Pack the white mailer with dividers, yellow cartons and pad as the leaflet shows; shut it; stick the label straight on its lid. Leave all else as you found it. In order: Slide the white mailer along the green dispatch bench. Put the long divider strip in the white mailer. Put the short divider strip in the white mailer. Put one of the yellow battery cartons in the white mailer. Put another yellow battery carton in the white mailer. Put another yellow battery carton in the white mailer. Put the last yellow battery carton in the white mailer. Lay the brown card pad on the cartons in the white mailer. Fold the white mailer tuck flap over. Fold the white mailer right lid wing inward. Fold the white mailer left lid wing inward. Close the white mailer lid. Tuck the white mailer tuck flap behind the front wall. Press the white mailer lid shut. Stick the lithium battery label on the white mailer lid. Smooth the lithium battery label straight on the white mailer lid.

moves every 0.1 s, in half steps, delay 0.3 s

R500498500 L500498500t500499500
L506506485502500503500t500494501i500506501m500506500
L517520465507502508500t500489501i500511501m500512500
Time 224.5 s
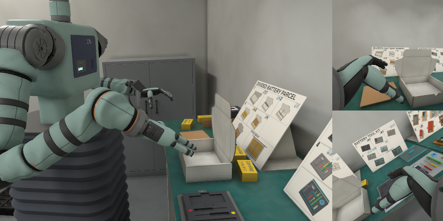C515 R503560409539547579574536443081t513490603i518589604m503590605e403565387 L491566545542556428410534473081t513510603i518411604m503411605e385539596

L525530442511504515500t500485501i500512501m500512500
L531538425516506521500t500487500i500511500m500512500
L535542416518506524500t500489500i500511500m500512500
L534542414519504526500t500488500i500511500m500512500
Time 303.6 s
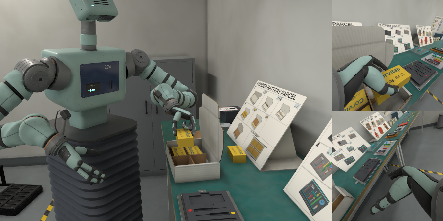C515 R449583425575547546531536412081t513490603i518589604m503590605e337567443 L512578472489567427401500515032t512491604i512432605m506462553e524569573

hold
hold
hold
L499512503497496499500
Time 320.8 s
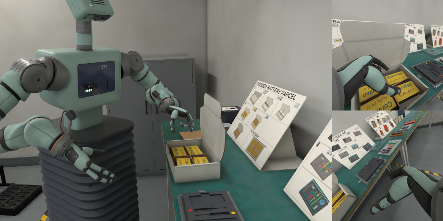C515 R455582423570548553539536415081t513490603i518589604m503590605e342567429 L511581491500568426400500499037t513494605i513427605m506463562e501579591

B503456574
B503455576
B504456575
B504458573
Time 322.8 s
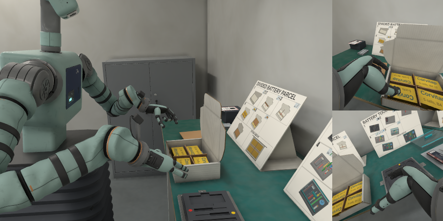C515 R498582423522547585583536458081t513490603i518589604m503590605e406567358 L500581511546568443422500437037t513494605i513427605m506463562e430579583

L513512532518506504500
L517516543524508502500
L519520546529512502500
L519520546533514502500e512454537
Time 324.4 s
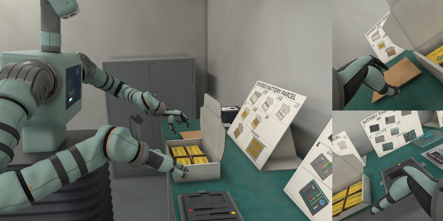C515 R498582423522547585583536458081t513490603i518589604m503590605e406567358 L513597542535594495409533475037t513494605i513427605m506463562e434557600

L498500505502500499500
hold
hold
Lt500501500
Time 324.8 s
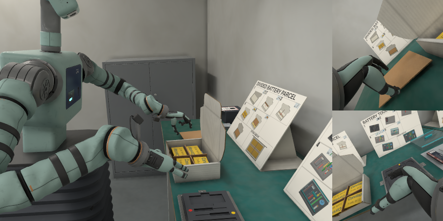C515 R498582423522547585583536458081t513490603i518589604m503590605e406567358 L516601549537593506408537485037t513494605i513427605m506463562e434554602

Lt500504500i500495501
Lt500510500i500490500
Lt500514499i500487499
Lt500512498i500489498
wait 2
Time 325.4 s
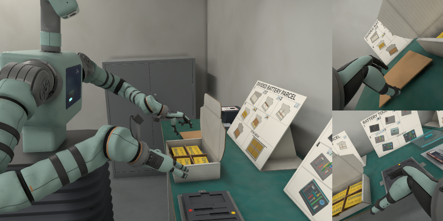C515 R498582423522547585583536458081t513490603i518589604m503590605e406567358 L516601549537593506409537484043t513498605i513422606m506463562e434555602

hold
Lt500501500
L503504501501500502500t500492500i500509500
L510518506498502505500t500487496i500515492
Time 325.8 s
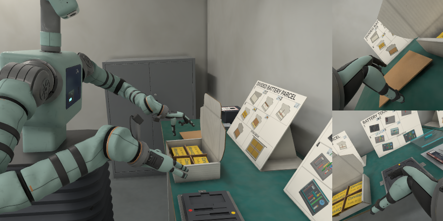C515 R498582423522547585583536458081t513490603i518589604m503590605e406567358 L516601549537593506409537484060t513510603i513411604m506463562e434555602

L516526507498502508500t500484490i500516489
L517530509499500510500t500487488i500512488
L514524508499500507500t500492494i500501499
Li500503499m500500499
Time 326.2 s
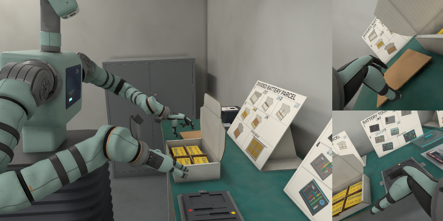C515 R498582423522547585583536458081t513490603i518589604m503590605e406567358 L518604550534594505407535485044t513500602i513424601m506463562e435555601

Lt500499498i500502498m499500500
Lt500501500i500502499
Lt500497500i500503500m500500498
Lt500499499i500498500m500500501
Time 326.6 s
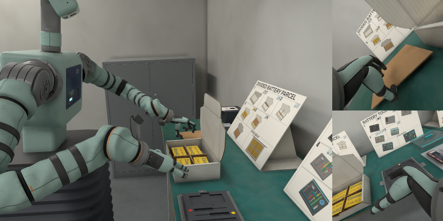C515 R498582423522547585583536458081t513490603i518589604m503590605e406567358 L520608551530595505406531485031t513490594i513431595m506463562e437556600

L498504501t500498499i500501499m501500500
L498518501t500496499i501504498m500500498
L502524499t500494499i501507498
L510520501t500493498i501508497m500500497
L515512503t500503499i499496500m500500502
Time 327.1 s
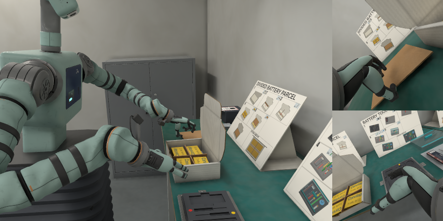C515 R498582423522547585583536458081t513490603i518589604m503590605e406567358 L520609551530595505406531485028t513489592i513432593m505463562e436556600

L523502503500500500500t500505499i499494500m500500503e519494494
L528498505
L528496505
L526496506
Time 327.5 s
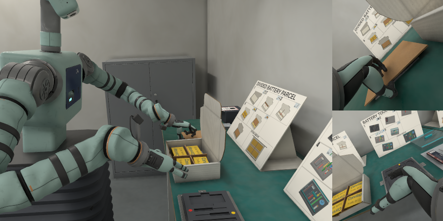C515 R498582423522547585583536458081t513490603i518589604m503590605e406567358 L522614551530595505406530485019t513483591i514439590m505463559e437558598

L528498505
L526498506
L526496506
L525496504
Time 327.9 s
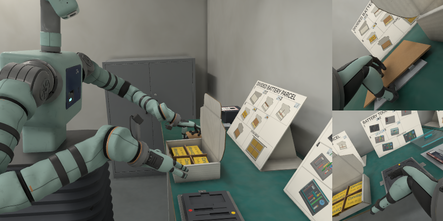C515 R498582423522547585583536458081t513490603i518589604m503590605e406567358 L529614552530595505406530485028t513489590i513433591m505463562e442557596

L523494503
L515494503
L505496502
L500496500
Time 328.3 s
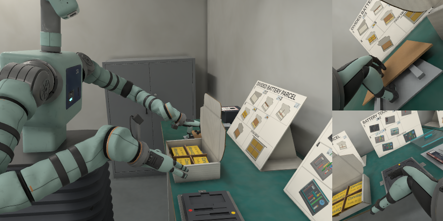C515 R498582423522547585583536458081t513490603i518589604m503590605e406567358 L534614553530595505406530485028t513489590i513432591m505463562e445557594

hold
L498496501
L498490501t501495500i501505500
L497478499500500496500
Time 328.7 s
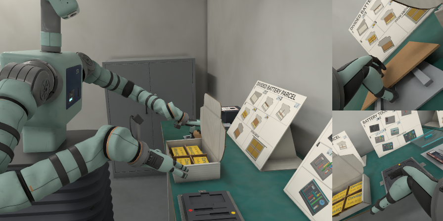C515 R498582423522547585583536458081t513490603i518589604m503590605e406567358 L537613553530595505406530485028t513489590i513432591m505463562e446557593

L497472499501500493500
L497472502502500495500i500505500
L498474501502500495500t500498500i500505500
L501476502501500493500e500492504
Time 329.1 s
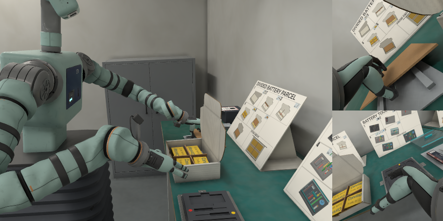C515 R498582423522547585583536458081t513490603i518589604m503590605e406567358 L538610553532595505407532485023t513485590i514436591m505463562e446556594

L503478501501500493500t500498500i500505500e502492503
L503478501501500493500t500497500i500504500
L503476501501500493500t501496500i501504500
L505478502502500492500t501496500i501505500
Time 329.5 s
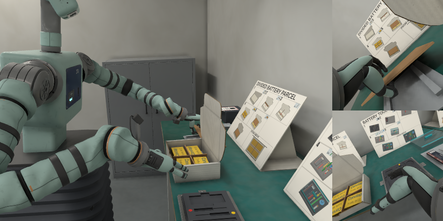C515 R498582423522547585583536458081t513490603i518589604m503590605e406567358 L538605554536593506408537485018t514483590i514441591m505463562e445555595

L505480502502500492500t501496500
L505480502502500495500t500496500i500504500
L508480502502500495500i500504501
L508480502501500493500t500497500i500504501
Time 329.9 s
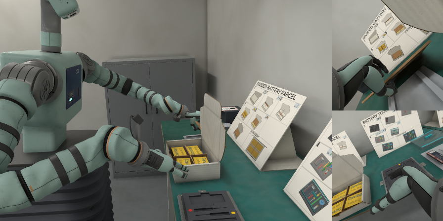C515 R498582423522547585583536458081t513490603i518589604m503590605e406567358 L539601554542591507410542486011t514479591i515447591m505463562e445554596

L508482502501500493500t500497500i500505500
L510484501501500493500t500496500i501506500
L507486501501500493500t500496500i501506499
L503492501t500496499
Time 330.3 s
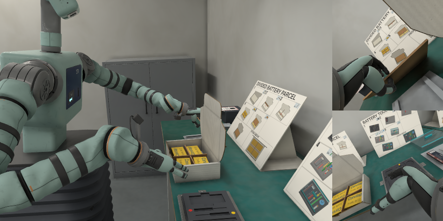C515 R498582423522547585583536458081t513490603i518589604m503590605e406567358 L542597554546589508413546486005t514475591i515451592m505463562e445554596

Lt500496499
Lt500499499
Lt501497498i501504497m500500499
Lt501494497i501507496m500500497
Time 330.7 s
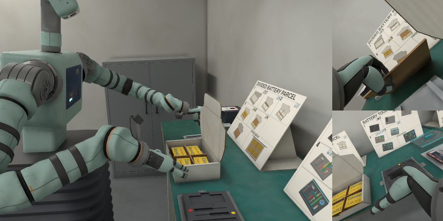C515 R498582423522547585583536458081t513490603i518589604m503590605e406567358 L543595554549587508414550486000t514471591i516456592m505463562e445554595

Lt501493496i501507495
Lt501492497i502508496m500500497
L498498501m500500497
hold
Lt501492496m500500497
hold
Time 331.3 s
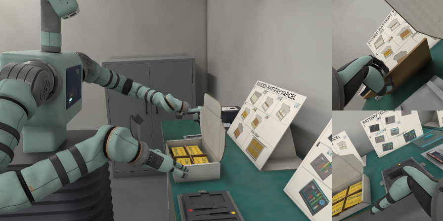C515 R498582423522547585583536458081t513490603i518589604m503590605e406567358 L543595554549587508414550486000t515471590i516457591m505463559e445554595

L497496502
L489478509m500500498
L479456519500502500500e486462528
L465442536499512503500e467434548
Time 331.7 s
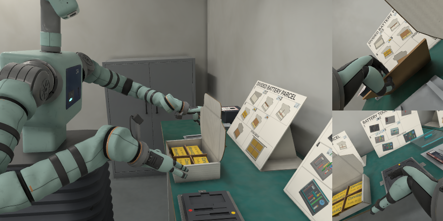C515 R498582423522547585583536458081t513490603i518589604m503590605e406567358 L543595554549587508414550486000t514471590i516458592m505463556e445554595

L453436552500522504500t501493497i502507495m500499498
L436438541499526503500
L423444514499526503500
L423456474498522501500
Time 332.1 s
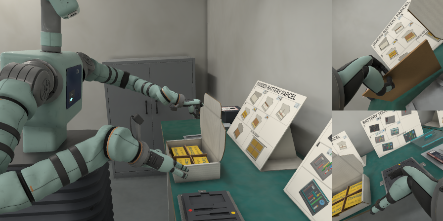C515 R498582423522547585583536458081t513490603i518589604m503590605e406567358 L538586560548587505413549492000t514470590i516458592m505463554e441546602

L430468441498518501500
L442476422500514500500e498492501
L453484412499510498500e518516492
L460488405498506497500e533536486
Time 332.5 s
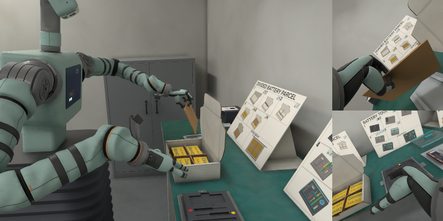C515 R498582423522547585583536458081t513490603i518589604m503590605e406567358 L522575560548588496412548507000t514470590i516458592m505462553e428530611

L468490403498504497500e547556473
L476492401498500497500e559574458
L480494399500496496500e568586441
L481494398499492494500e572594420
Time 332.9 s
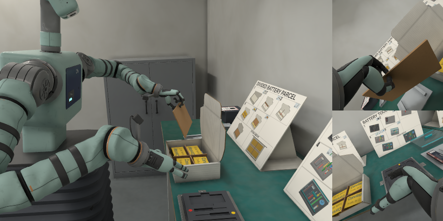C515 R498583423522547585583536458081t513490603i518589604m503590605e406567358 L512572540549587493414549512000t514470590i516458592m505462553e431533610

L486496398499488494500e568598400
L493498398501486493500e558596380
L499500400501484490500e547586368
L509504403501482490500e537568366
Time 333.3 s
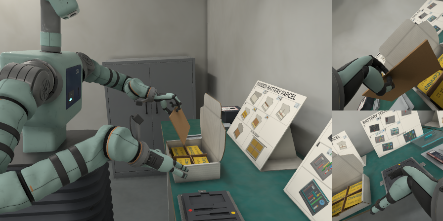C515 R498583423522547585583536458081t513490603i518589604m503590605e406567358 L508572517552585494415552508000t514470590i516458592m505462553e445552597

L523508411500480491500e531544377
L529510433501484493500e523520407
L528510456502490495500e515504441
L517504481500494496500e509498472
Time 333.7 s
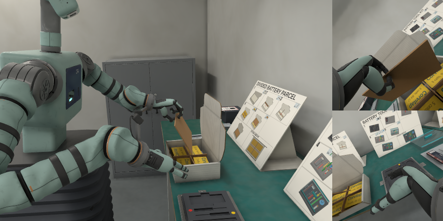C515 R498582422522547585583536458081t513490603i518589604m503590605e406567358 L510573495557582502418557497000t514470590i516458592m505462553e456570569

L503500498i502508494
hold
hold
hold
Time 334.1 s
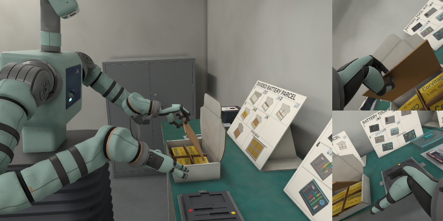C515 R498583422522547585583536458081t513490603i518589604m503590605e406567358 L515575487560580507421560491000t514470590i516458592m505462553e460573554

hold
L502506508496494500500
L505516513493490499500
L506520515493488499500
L507522512493488499500
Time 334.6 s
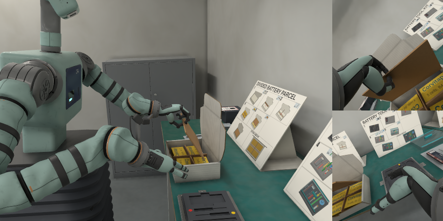C515 R498583422522547585583536458081t513490603i518589604m503590605e406567358 L515575487560580507421560491000t514470590i516458592m505462553e460573554

L507522508
L506516506499498498500
L502508503
hold
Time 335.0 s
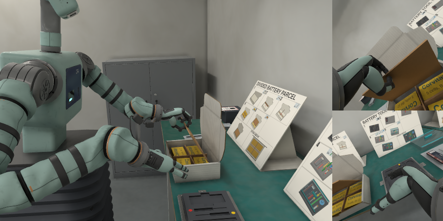C515 R498583422522547585583536458081t513490603i518589604m503590605e406567358 L517580489559580508422560481000t514470590i516458592m505462553e457576553

hold
hold
L492502502498500505500t501497499i501504497
L487510501498500508500t501500500i500501500e496504500
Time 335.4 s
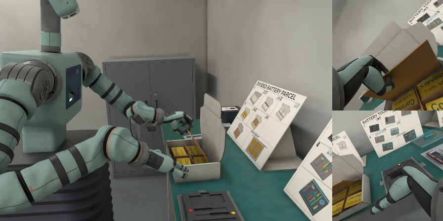C515 R498583422522547585583536458081t513490603i518589604m503590605e406567358 L518583490560580508423560480000t514470590i516458592m505462553e457576554

L486512499497500511500t500501500i500499500e496504500
L487512501497500511500t500502500i500498501
L488514500497502511500t500502499i500497500
L489514501497502511500t500503499i500497500
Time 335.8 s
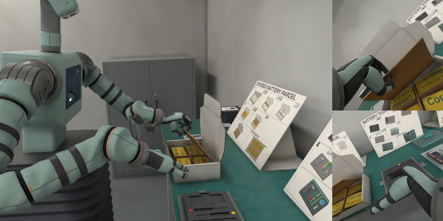C515 R498582422522547585583536458081t513490603i518589604m503590605e406567358 L516584490556582507420556479000t515471590i516458592m505462553e456577553

L492514502497500511500t499508500i498488499m500501504
L494516501497500511500t499513501i498484500m500502506
L493518499498500513500t498515502i498481500m500501507
L494518501499500510500t499512502i498486499m500500505
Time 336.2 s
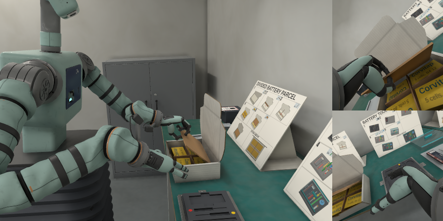C515 R498583422522547585583536458081t513490603i518589604m503590605e406567358 L514588489549587505415549479003t515474590i516454592m505462553e454578553

L494518501499502510500t499508502i499492499m500500504
L497518502497502511500
L499520503497500511500m500500502e502498503
L498522501497500511500t500501500e504496503
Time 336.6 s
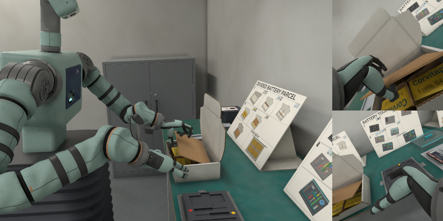C515 R498583422522547585583536458081t513490603i518589604m503590605e406567358 L513593489541591504411541479028t513490592i513434592m505464560e453580553

L500522500497500511500
L501520502499500510500
L499510503498502505500
hold
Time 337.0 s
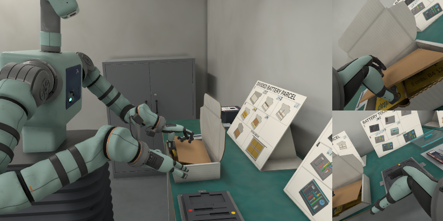C515 R498583422522547585583536458081t513490603i518589604m503590605e406567358 L512598489534594502408534478032t513492593i513433591m505464562e452580553

Lt501501500
L498498501500500500500
hold
Lt500503503i500496502
L497496502t498509509i500492507
L494496501t498511510
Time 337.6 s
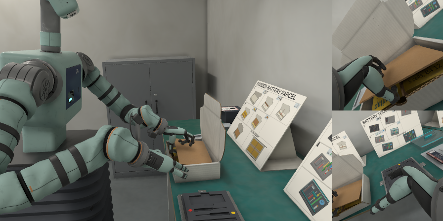C515 R498583422522547585583536458081t513490603i518589604m503590605e406567358 L513601489530596501407529478032t514493593i513433591m505464562e452580553

L492498502t497508507
L489498501t498503502
L488502500t497503500
L488502500
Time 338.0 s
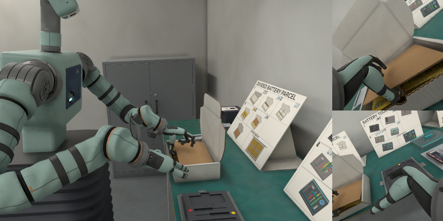C515 R498583422522547585583536458081t513490603i518589604m503590605e406567358 L512601489530595501407529478042t514499601i513425597m505464562e452580553

L491500500t498504499
L491498500t498505498
L492496502t499506498
Lt499507498
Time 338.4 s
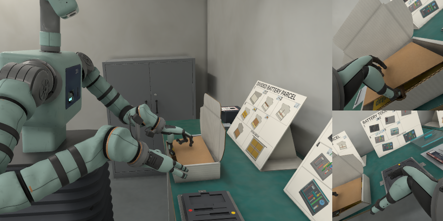C515 R498583422522547585583536458081t513490603i518589604m503590605e406567358 L510600489529596500407529478041t512498603i513425598m505464562e451581553

Lt498508498
hold
hold
Lt498508497
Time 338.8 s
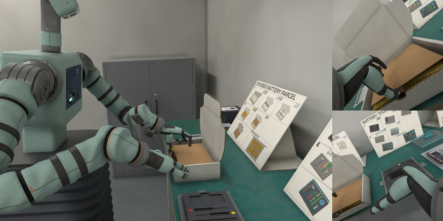C515 R499583422522547585583536458081t513490603i518589604m503590605e406567358 L510600489529596501407529478040t512497603i513425598m505464562e450582553

R498492505497498499500 L494490501t498509497
R501480518492492498500 L488466500t498509497
R505468529485486497500 L484448500502504495500t498508498e505498497
R514462541478482494500 L488454502503514485500t499502500
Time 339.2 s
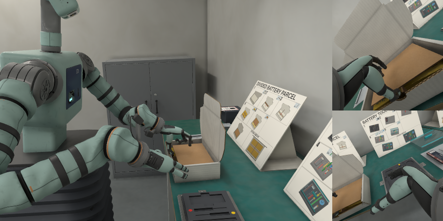C515 R498583422522547585583536458081t513490603i518589604m503590605e406567358 L510600489530596501407529478042t512498602i513425598m505464562e450582553

R522462547474480491500 L493466504505522476500t502495500
R523462549473478492500 L498472505506524474500t502491499
R522464547474478491500 L504476507504524475500t502492498
R520466544475476489500 L509484508503524473500
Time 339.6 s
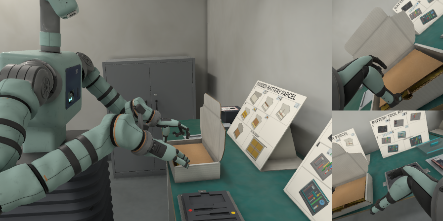C515 R499578427517554582587531462081t513490603i518589604m503590605e416564356 L508592488533594500407532481050t511507599i513425598m505464562e451581554

R517466543475476489500 L513490511500524472500t500498499e521448557
R518468545474478487500 L516494512499524473500e519446554
R520468544476478486500 L519496513499524473500
R519470542478478485500 L521494513497524474500
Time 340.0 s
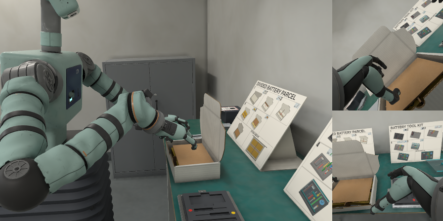C515 R505571438507571570595516474081t513490603i518589604m503590605e435558357 L509587489553585496415553502041t513498598i513425598m505464562e456573566

R517470543479476484500 L520494512496522477500
R516470541479476484500 L517496509496516481500
R518470540479478482500 L511496508498512488500
R518470540480478481500 L503496505499506494500
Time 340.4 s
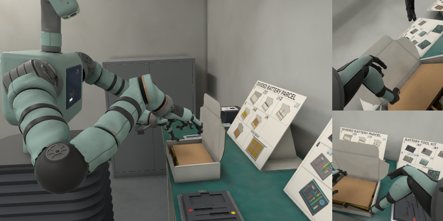C515 R510565447504582556599503489081t513490603i518589604m503590605e450554363 L514586491568572484430570515040t513497598i513425598m505464562e458562576

R518472540482478480500 L498496501
R519472542483478478500
R519474542483478478500
R519474542484478479500
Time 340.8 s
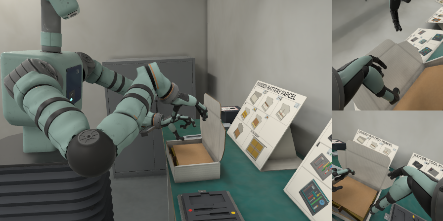C515 R515559456506590543599489508081t513490603i518589604m503590605e462550371 L517585493573564476439577520040t513497598i513425598m505464562e458559580

R520472544485476478500
R523474545486476476500
R526476545488478475500
R528478546489480476500
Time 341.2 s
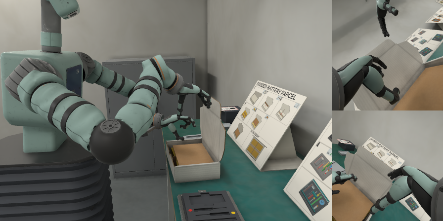C515 R520554465515594532593476527081t513490603i518589604m503590605e470548379 L517585493573564476439577520040t513497598i513425598m505464562e458559580

R528482542490480478500
R525494532492484482500
R520502519497490486500
R508500507
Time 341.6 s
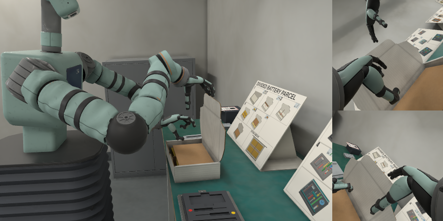C515 R527549475527593526581464546081t513490603i518589604m503590605e476546387 L517585493573564476439577520040t513497598i513425598m505464562e458559580

R500498500501498497500
hold
hold
hold
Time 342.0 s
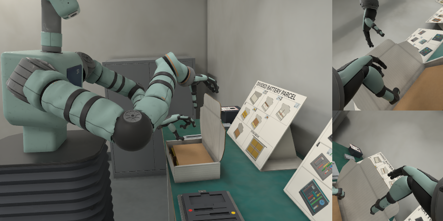C515 R531549480534591525573458554081t513490603i518589604m503590605e478547391 L517585493573564476439577520040t513497598i513425598m505464562e458559580

hold
R496494500
hold
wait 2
Li500499501m500500501
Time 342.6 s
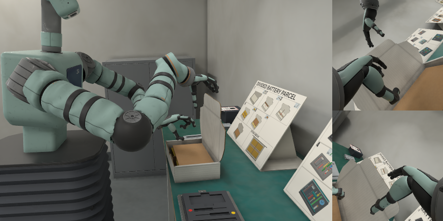C515 R531549480534591525573458554081t513490603i518589604m503590605e477547391 L517585493573564476439577520040t513497598i513425598m505464562e458559580

Lt500504504i501495505m499498513
Lt502509505i503490506m498488530
Lt500512505i504490505m498462540
Lt502510502i504492501m499450529
Lt499505500m500462513
Lm500477502
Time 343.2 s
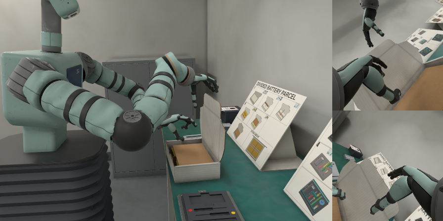C515 R531549480534591525573458554081t513490603i518589604m503590605e477547391 L517585493573564476439577520048t513501601i514418603m505462576e458559580

Lm500491500
hold
Li500497499
hold
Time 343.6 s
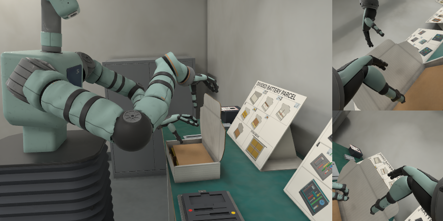C515 R531549480534591525573458554081t513490603i518589604m503590605e477547391 L517585493573564476439577520081t513510603i518413605m503415605e458559580

hold
hold
hold
hold
